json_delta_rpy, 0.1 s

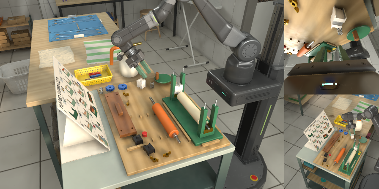R 539 -115 124, -47 41 -78, -66 -75 0, 44. Base. Camera 873 911 741, -24 -79 -57, -95 30 -2

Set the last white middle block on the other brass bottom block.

{"arm": {"position": {"x": 5.1, "y": -13.9, "z": -3.6}, "rotation": {"roll": -0.3, "pitch": -0.4, "yaw": -3.7}}}
